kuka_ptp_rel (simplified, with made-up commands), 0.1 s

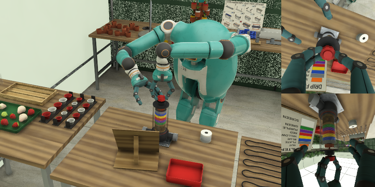R joints 64 44 -42 91 93 -49 -120, 567 6 199, 27 82 -50, -95 30 -1, 110, tips 0 -64 146, 12 63 147, -12 63 147. L joints 110 35 -82 55 -76 93 165, 588 87 250, 0 0 -100, -52 85 0, 29, tips 0 24 145, 12 -22 146, -12 -23 146. Torso joints 473. Base. Camera 1661 782 975, -69 -53 -49, -61 79 1

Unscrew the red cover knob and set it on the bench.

R: PTP_REL {A1 0.64, A2 -1.49, A3 -0.55, A4 -1.30, A5 -0.79, A6 0.33, A7 0.17}
R: GRIP(99.1)
L: PTP_REL {A1 0.00, A2 -0.01, A3 0.03, A4 0.04, A5 -0.03, A6 0.01, A7 -0.39}
L: GRIP(15.7)
L: SET_thumb({thumb_x 0.0, thumb_y 9.6, thumb_z 3.0})
L: SET_index({index_x 0.0, index_y -7.0, index_z 2.0})
L: SET_middle({middle_x 0.0, middle_y -7.5, middle_z 2.0})
